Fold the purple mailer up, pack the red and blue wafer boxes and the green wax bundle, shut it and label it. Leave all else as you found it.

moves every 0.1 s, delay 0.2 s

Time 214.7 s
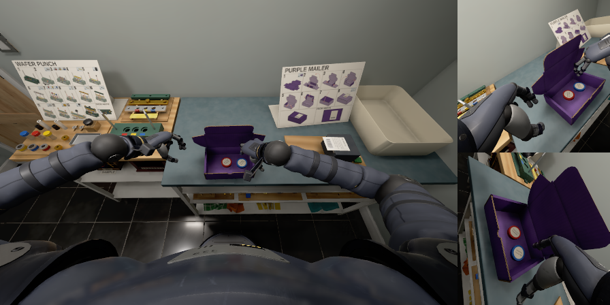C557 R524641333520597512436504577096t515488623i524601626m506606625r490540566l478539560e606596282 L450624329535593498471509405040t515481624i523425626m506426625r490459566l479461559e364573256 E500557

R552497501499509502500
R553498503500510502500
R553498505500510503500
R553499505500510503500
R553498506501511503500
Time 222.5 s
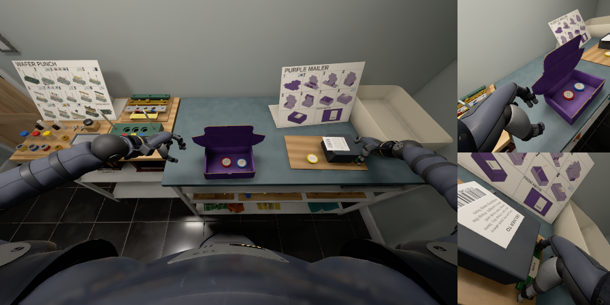C557 R652661354502600502511497599096t515491624i523603625m506603626r490541558l479540553e627579261 L450624329535594498471509405040t515481624i523425626m506426625r490459566l479461559e363573256 E500557

R501476500t501514503i499493502m500493500r500501499l500501499
R501469499
R501473500
R501486500m500494501r499501499l500501499
hold
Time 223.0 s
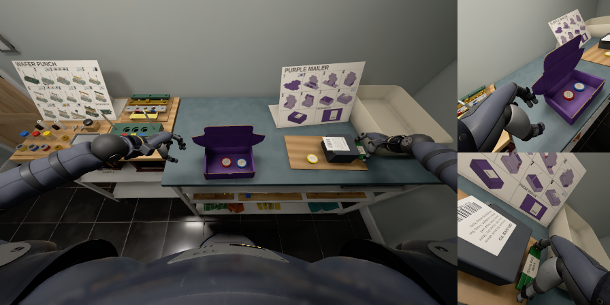C557 R653650354502600503511497599096t516490624i523603625m506602625r490542556l478541551e630572257 L450624329535594498471509405040t515481624i523425626m506426625r490459566l479461559e363573256 E500557

hold
hold
R498485486504494503500
R493470472508488506500
R482467469508485505500
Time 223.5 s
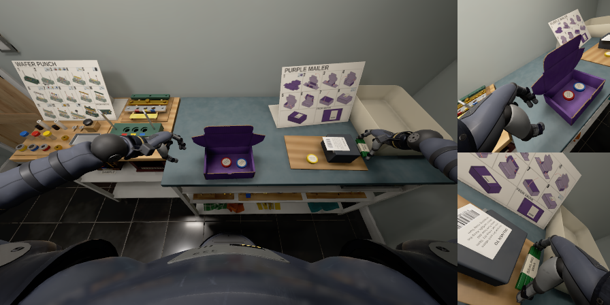C557 R653648354502600503511497599096t516490624i523603625m506602626r489542556l478542551e630572257 L450624329535594498471509405040t515481624i523425626m506426625r490459566l479461559e363573255 E500557

R467475474507484504500
R456484481504484502500t499515503i500493502r500501500
R451491486502485501500
R448496489500486499500
R448498490499486498500
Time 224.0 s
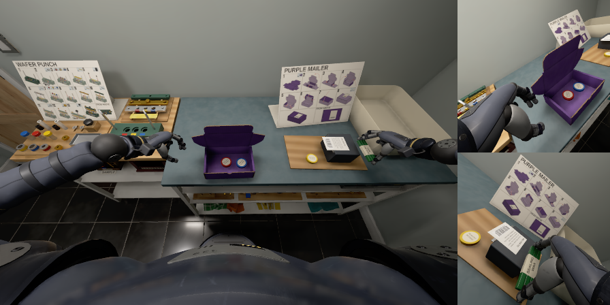C557 R640635341493599514486486598096t516490624i523603625m506602626r489543556l478542551e635554244 L450624329535594498471509405040t515481624i523425626m506426625r490459566l479461559e363573256 E500557

R448500491499486498500
R448501493498486497500
R447501495497486497500
R447502495497486496500
R447502496497486496500
